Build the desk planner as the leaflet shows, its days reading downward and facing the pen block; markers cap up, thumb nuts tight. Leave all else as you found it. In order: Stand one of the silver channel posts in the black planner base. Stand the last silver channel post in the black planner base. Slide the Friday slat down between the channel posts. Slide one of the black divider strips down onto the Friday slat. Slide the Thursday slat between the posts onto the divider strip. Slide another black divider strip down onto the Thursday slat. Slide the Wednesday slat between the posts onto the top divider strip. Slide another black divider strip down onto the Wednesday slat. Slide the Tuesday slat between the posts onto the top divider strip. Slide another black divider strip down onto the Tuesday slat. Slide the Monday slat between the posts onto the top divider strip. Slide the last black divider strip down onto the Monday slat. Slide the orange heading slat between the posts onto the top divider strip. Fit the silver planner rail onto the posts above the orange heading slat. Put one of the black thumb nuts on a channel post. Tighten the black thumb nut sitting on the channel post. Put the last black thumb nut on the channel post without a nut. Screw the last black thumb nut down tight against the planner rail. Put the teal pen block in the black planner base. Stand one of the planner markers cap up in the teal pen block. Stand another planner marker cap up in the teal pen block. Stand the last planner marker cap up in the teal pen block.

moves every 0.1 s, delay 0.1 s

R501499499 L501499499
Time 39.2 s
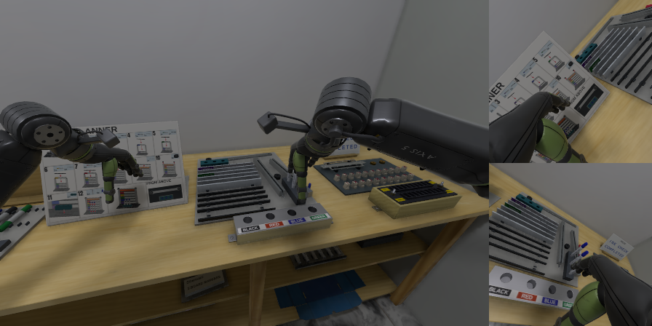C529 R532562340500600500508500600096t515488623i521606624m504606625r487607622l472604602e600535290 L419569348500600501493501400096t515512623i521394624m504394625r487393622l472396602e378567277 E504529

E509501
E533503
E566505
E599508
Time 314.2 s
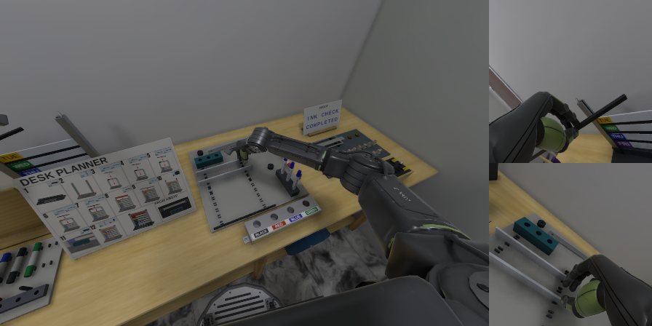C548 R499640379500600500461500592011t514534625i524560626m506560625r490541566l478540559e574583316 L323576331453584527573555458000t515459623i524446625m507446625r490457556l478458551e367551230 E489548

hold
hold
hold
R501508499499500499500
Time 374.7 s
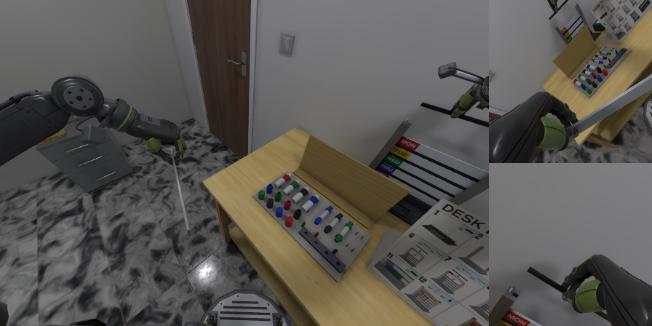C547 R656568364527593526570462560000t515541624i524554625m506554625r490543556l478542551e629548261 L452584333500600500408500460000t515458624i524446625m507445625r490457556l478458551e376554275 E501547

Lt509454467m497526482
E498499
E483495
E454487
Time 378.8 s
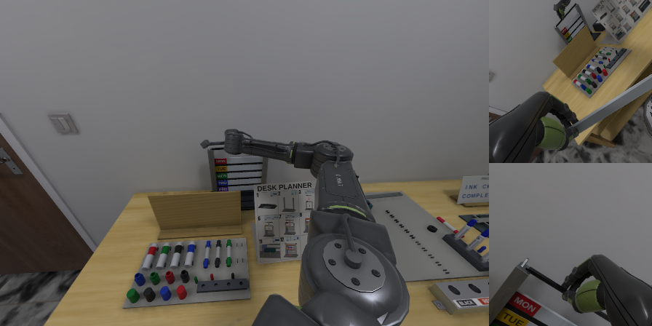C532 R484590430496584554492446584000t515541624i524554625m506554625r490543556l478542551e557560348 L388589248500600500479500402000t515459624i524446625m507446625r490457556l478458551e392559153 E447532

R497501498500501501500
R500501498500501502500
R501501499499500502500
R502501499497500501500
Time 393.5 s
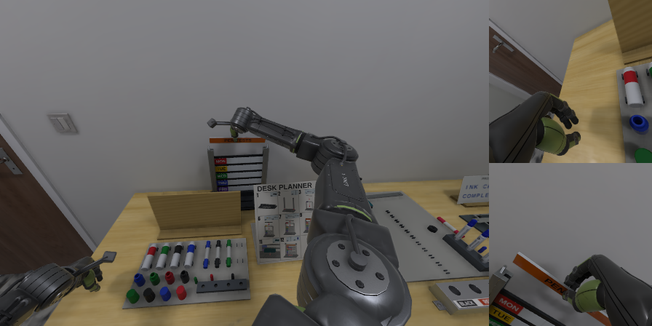C532 R490581432495592538490462592000t515541624i523554625m507554626r490543556l478542551e558557348 L386648316500600500561500421011t515466625i524440625m506440626r490460566l479461560e395576222 E447532

hold
R499497498
hold
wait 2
R501501496504500499500
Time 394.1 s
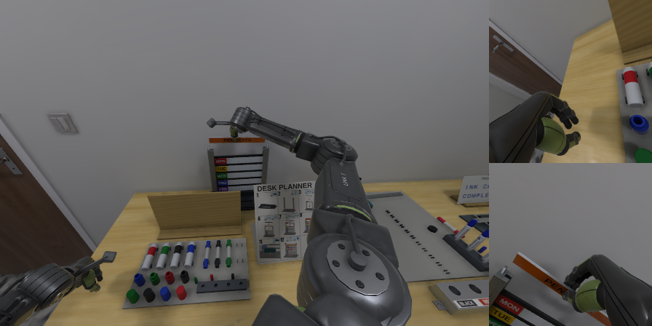C532 R490580432495592538490462592000t515541624i523554625m507554626r490543556l478542551e558557348 L386648316500600500561500421011t515466625i524440625m506440626r490460566l479461560e395576222 E447532

R501504494508501498500
R502507493511501497500
R503508492513501497500
R502507492512501498500
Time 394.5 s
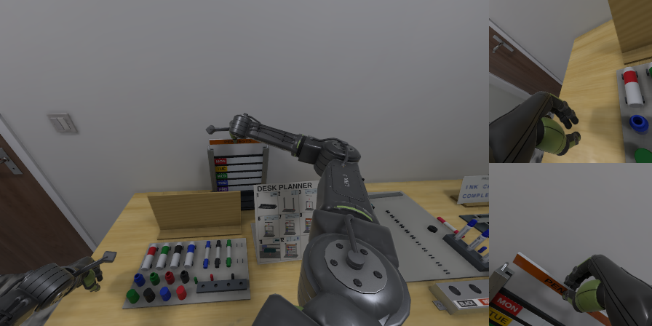C532 R490582431498588547490453587000t515541624i523554625m507554626r490543556l478542551e560558347 L386648316500600500561500421011t515466625i524440625m506440626r490460566l479461560e395576222 E447532

R502506494510501498500
R501506496506501499500
R501506498
R501505498t509549464
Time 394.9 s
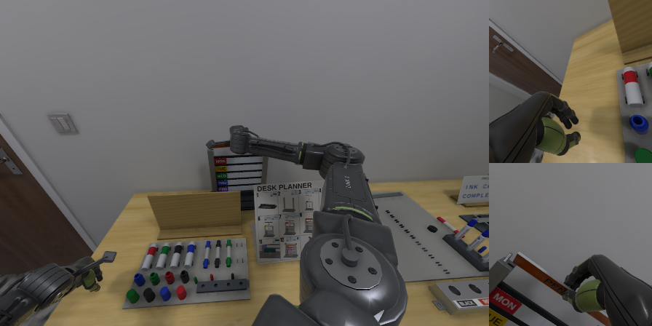C532 R491585429501580560489441580000t515541624i523554625m507554626r490543556l478542551e562560346 L386648316500600500561500421011t515466625i524440625m506440626r490460566l479461560e395576222 E447532

R501504498
R498502498
R495501498
R496501498500500501500
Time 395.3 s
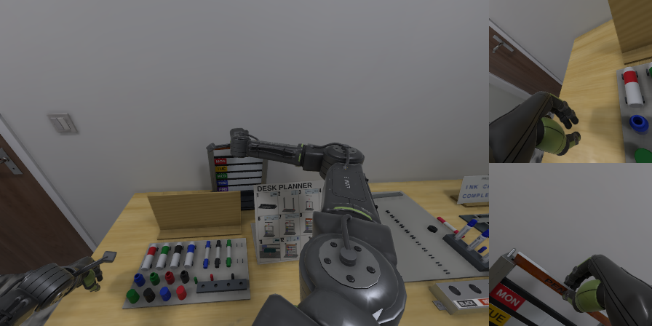C532 R491588429501580560490441580000t515541624i523554625m507554626r490543556l478542551e562560346 L386648316500600500561500421011t515466625i524440625m506440626r490460566l479461560e395576222 E447532

R500501498500500502500
R502501499499500502500
R502501499497500501500
R502500501492500500500
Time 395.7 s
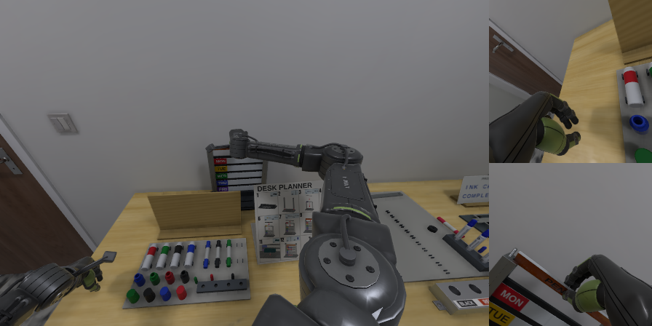C532 R490589429499580560491441580000t515542624i523554625m507554626r490543556l478542551e562560346 L386648316500600500561500421011t515466625i524440625m506440626r490460566l479461560e395576222 E447532

R501499503488500499500
R500499504485500498500
R500500504482500498500
R500500504481500498500
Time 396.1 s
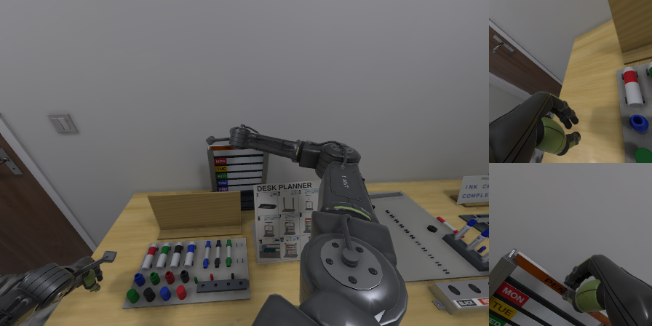C532 R490589430500589546491454588000t515542624i523554625m507554626r490543556l478542551e559560347 L386648316500600500561500421011t515466625i524440625m506440626r490460566l479461560e395576223 E447532

R500500504483500498500
R500500502489500499500
hold
hold
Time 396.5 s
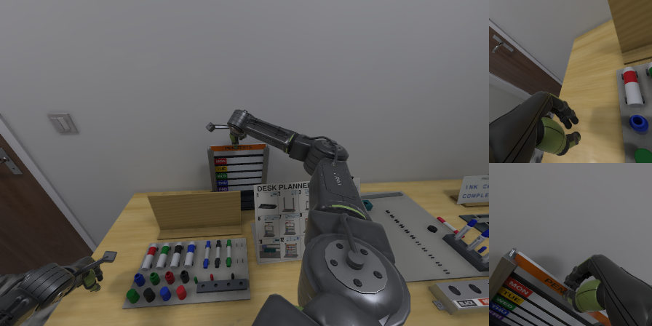C532 R491590431502597524490477597000t515542624i523554625m507554626r490543556l478542551e553558349 L386648316500600500561500421011t515466625i524440625m506440626r490460566l479461560e396576222 E447532

hold
hold
hold
R499499499496500500500
